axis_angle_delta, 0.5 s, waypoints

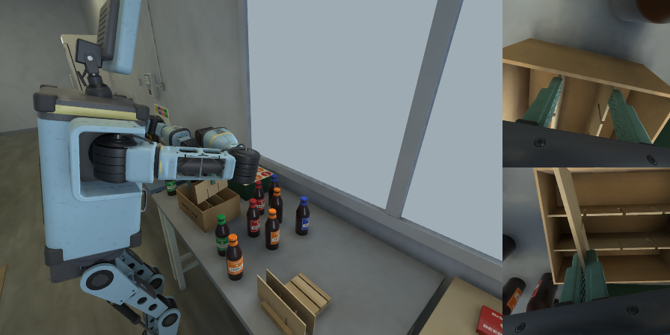R 380 -32 953, 1 0 -100, -26 97 -1, 3. L 371 137 866, 0 0 -100, 100 6 0, 56. Base. Camera -25 -883 1444, 54 73 -42, 80 -60 -3

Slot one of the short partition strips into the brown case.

right position: -0.2 -0.1 -2.0; rotation: 0.05 0.13 -0.99 3.2; gripper: 0.4
left position: -0.1 0.1 -0.4; rotation: -0.12 0.98 0.16 0.1
base: 0.0 0.0 0.0
